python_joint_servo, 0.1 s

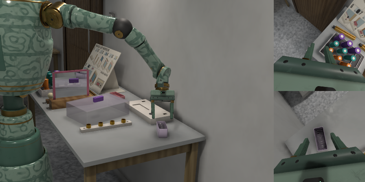R joints 24 86 -80 58 114 -65 -29, 90 -753 89, -46 -18 -87, -37 93 0, 74. L joints 97 59 -123 106 51 -38 -106, 544 292 203, 60 -17 -78, -25 -97 1, 34. Torso joints 384. Base. Camera -1317 -1070 634, 91 29 -28, 31 -95 3
right.servo_j([0.412, 1.509, -1.392, 1.009, 1.996, -1.138, -0.515])
right.gripper.move(0.074)
left.servo_j([1.687, 1.023, -2.140, 1.847, 0.892, -0.660, -1.853])
left.gripper.move(0.034)
torso.move(0.384)
base.move(0.000, 0.000, 0.000)

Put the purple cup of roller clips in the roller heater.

right.servo_j([0.388, 1.394, -1.395, 0.863, 2.004, -1.099, -0.571])
